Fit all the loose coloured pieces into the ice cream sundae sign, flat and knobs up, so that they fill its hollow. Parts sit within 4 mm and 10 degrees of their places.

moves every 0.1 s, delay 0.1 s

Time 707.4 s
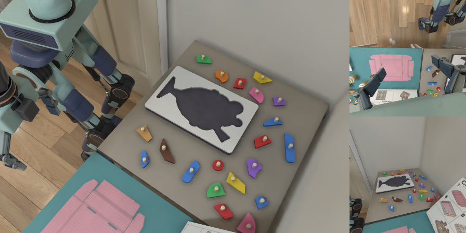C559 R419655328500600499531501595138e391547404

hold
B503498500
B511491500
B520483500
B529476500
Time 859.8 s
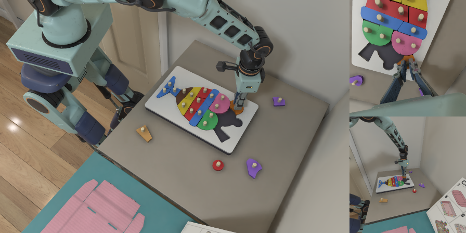C559 R555710390501600500500500600019e485586380

hold
R500500500
R500495500
R501490500
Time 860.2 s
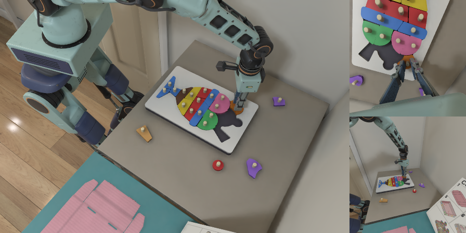C559 R555710391501600500500500600019e485586380

R505486501500501499500
R510486502500503499510
R520491504500507498500
R531497506500510497500
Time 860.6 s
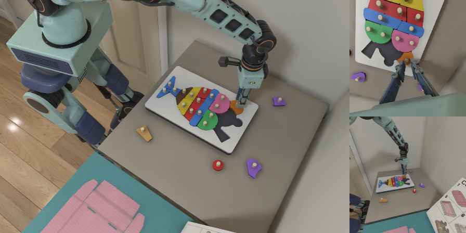C559 R558704391503600500503500600026e486584382

R542501508500513496500
R550501510499516494500
R551501511498517494500e522527524
R549500510498516494500
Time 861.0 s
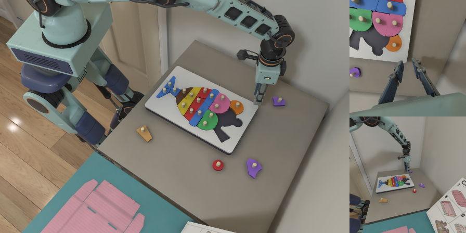C559 R577704395509600498524500597029e495594391

R541503509498513494500
R530505506498509495500
R519507503499506497500
R509508501
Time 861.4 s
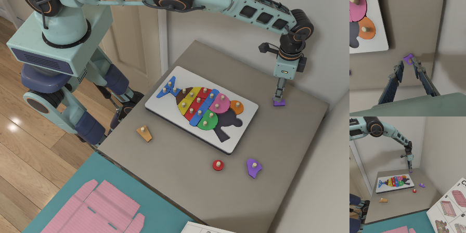C559 R592706398514599494541500591029e501605400

R503508500500501499500
R501507500
R500505500
R500502500
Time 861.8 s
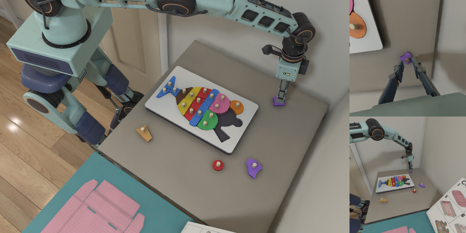C559 R594709398515599494542499591029e502608400

hold
hold
R500504500
R500508500499500499500
R500511500
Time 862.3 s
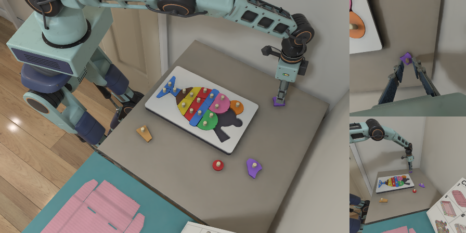C559 R594710398515599494542499591029e502608400

R500510500500500500495
R501508499
R500505500
R500504501
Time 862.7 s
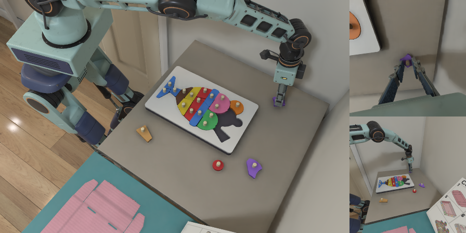C559 R594714398515599493542500591024e502611401

hold
R500504501500500500475
hold
hold
